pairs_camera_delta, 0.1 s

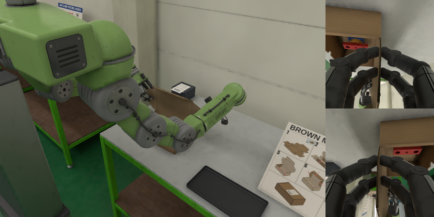R 174 43 1157, -44 39 81, -69 42 -59, 0, tips 19 -7 146, 18 5 145, -18 6 146, -18 -6 146. L -67 -58 1313, 54 83 13, 53 -45 72, 0, tips 19 6 145, 18 -6 145, -18 -7 146, -18 5 145. Base. Camera 1614, 0 -84 -54

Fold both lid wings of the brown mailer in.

R: position x=+1 y=+0 z=+0 rotation rx=+0.4 ry=-0.2 rz=+0.3 thumb thumb_x=+0 thumb_y=+27 thumb_z=-17 index index_x=+0 index_y=-37 index_z=-27 middle middle_x=+0 middle_y=-37 middle_z=-28 ring ring_x=+0 ring_y=+38 ring_z=-28 | L: position x=+0 y=+0 z=+0 rotation rx=+0.1 ry=-0.1 rz=+0.0 thumb thumb_x=+0 thumb_y=-28 thumb_z=-19 index index_x=+0 index_y=+38 index_z=-30 middle middle_x=+0 middle_y=+38 middle_z=-27 ring ring_x=+0 ring_y=-33 ring_z=-23 | base forward=+0 left=+0 turn_left=+0.0
